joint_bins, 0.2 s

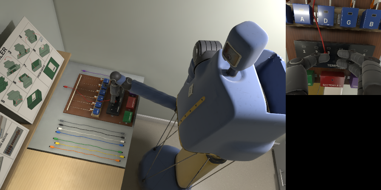R joints -5 0 12 116 4 -111 83, 547 -352 59, 0 0 -100, -15 -99 0, 20, tips 0 -22 159, 15 20 160, -15 20 160. Torso joints 933. Base. Camera 493 590 1557, -9 -55 -83, -99 -2 12

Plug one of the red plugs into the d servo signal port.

128 128 128 127 128 130 128 33 128 128 128 128 128 128 128 128 128 128 128 128 128
